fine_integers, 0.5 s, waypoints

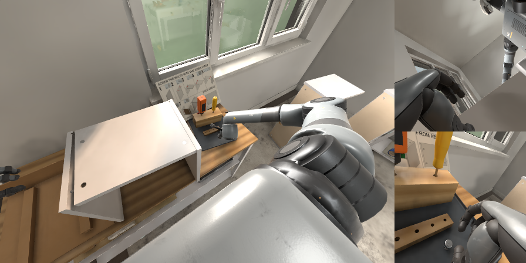R 467 -453 792, 22 11 -97, 44 -90 0, 13, tips 17 26 107, 26 67 109, 6 43 75, -13 40 67. L 492 335 1116, 3 -86 -50, -1 50 -86, 49, tips 17 -14 123, 27 -80 125, 6 -80 124, -13 -40 67. Base. Head -33 54. Camera 112 -39 1519, 50 -32 -80, -54 -84 0
46680,-45303,79233,-29805,-6828,-3771,1311,1712,2567,10731,2581,6708,10866,560,4348,7500,-1312,4040,6684,49156,33502,111635,-389,27092,-15547,4939,1702,-1376,12324,2654,-7977,12476,560,-7955,12433,-1313,-4049,6660,0,0,0,-5678,9339

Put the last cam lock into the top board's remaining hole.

46522,-45166,79140,-30455,-4533,-3790,1297,1718,2549,10732,2583,6648,10878,560,4354,7476,-1315,4034,6649,49163,33500,111633,-390,27081,-15535,4955,1687,-1354,12322,2639,-7998,12477,560,-7917,12428,-1317,-4048,6670,-3,0,-3,-5674,9338
